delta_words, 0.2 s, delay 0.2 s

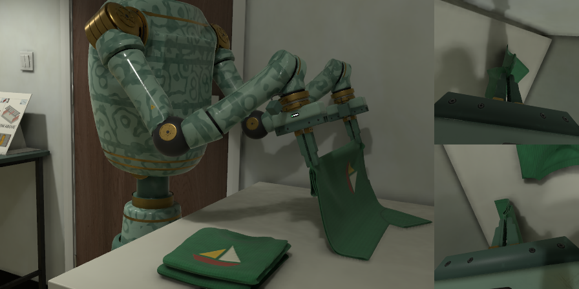R 215 185 1029, 31 94 -17, -82 35 45, 4. L 420 186 1407, 30 94 -16, 83 -34 -45, 5. Base. Camera 1165, 0 15 99, 100 -3 0

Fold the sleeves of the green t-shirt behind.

R left 17 down 13 away 10 tipnear 1 tipright 1 open 2 L left 17 down 14 away 8 tipnear 1 tipright 1 open 2 B500500500
